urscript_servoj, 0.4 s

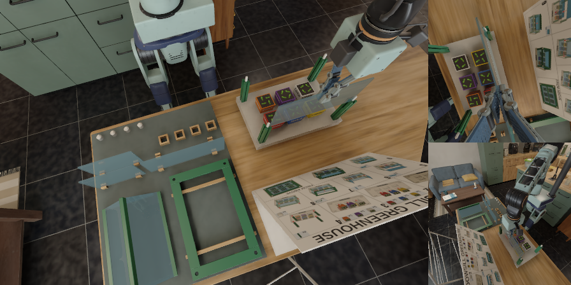R joints -41 43 -15 71 11 68 -65, 540 318 233, 0 0 -100, 100 0 0, 2. Torso joints 415. Base. Camera 749 -22 673, -37 7 -93, 30 95 -4
servoj([-0.7147, 0.7444, -0.2694, 1.2334, 0.1949, 1.1914, -1.1295])
rq_move(251)
set_torso([0.415])
set_base([0.000, 0.000, 0.0000])

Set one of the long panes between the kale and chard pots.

servoj([-0.7104, 0.7794, -0.2552, 1.2773, 0.1988, 1.1119, -1.1329])
rq_move(254)
